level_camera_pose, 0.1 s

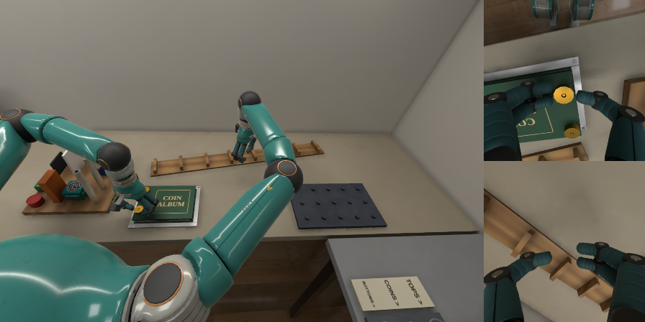R 46 576 642, 0 100 1, -53 1 -85, 33, tips 0 -26 129, 12 24 131, -12 25 131. L -294 616 401, 0 100 -1, -99 0 17, 31, tips 0 25 129, 12 -24 131, -12 -23 131. Base. Camera 651, 4 68 73, 100 -6 0
R511644410500600501447501415033t500500500i500500500m500500500 L427654350500600499401500517031t500500500i500500500m500500500 B500500500

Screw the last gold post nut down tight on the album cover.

L427654350500600499401500488031i500499500
